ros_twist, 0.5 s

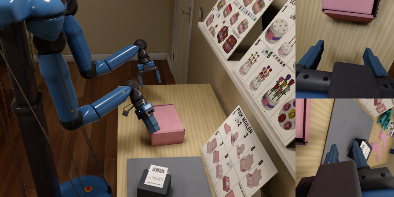R 473 -144 155, 44 -56 -70, 37 -60 71, 35. L 497 263 172, 25 -33 -91, -97 -7 -24, 94. Base. Camera 321 -1268 1049, 9 84 -54, 100 -10 1

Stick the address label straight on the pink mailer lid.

right_twist: {linear: {x: 0.022, y: -0.200, z: -0.027}, angular: {x: -0.65, y: -0.47, z: -0.88}}
right_gripper: {position: 0.035}
left_twist: {linear: {x: 0.000, y: -0.001, z: -0.001}, angular: {x: 0.00, y: 0.00, z: 0.00}}
left_gripper: {position: 0.094}
cmd_vel: {linear: {x: 0.000, y: 0.000}, angular: {z: 0.000}}
